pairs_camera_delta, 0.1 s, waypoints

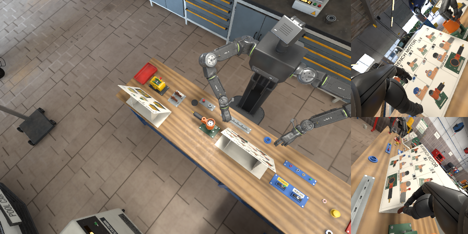R 396 22 1423, 13 39 91, 30 86 -41, 0, tips 13 34 104, 15 45 106, 5 37 55, -9 35 48, -18 35 44. L 715 176 1277, -11 59 80, 88 -33 35, 58, tips 12 -4 105, 20 -74 106, 5 -75 106, -8 -34 56, -18 -33 50. Base. Camera 1548, -12 -35 -93

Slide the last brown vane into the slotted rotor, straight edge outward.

R: position x=-26 y=+1 z=-16 rotation rx=-2.4 ry=-2.9 rz=-9.9 grip=+1 thumb thumb_x=+1 thumb_y=+9 thumb_z=-3 index index_x=+1 index_y=-9 index_z=-3 middle middle_x=+0 middle_y=+0 middle_z=+0 ring ring_x=+0 ring_y=+0 ring_z=+0 little little_x=+1 little_y=-1 little_z=+1 | L: position x=+0 y=+0 z=+0 grip=+1 thumb thumb_x=+0 thumb_y=+0 thumb_z=+0 index index_x=+0 index_y=+0 index_z=+0 middle middle_x=+0 middle_y=+0 middle_z=+0 ring ring_x=+0 ring_y=-1 ring_z=-1 little little_x=+0 little_y=+0 little_z=+0 | base forward=+0 left=+0 turn_left=+0.0
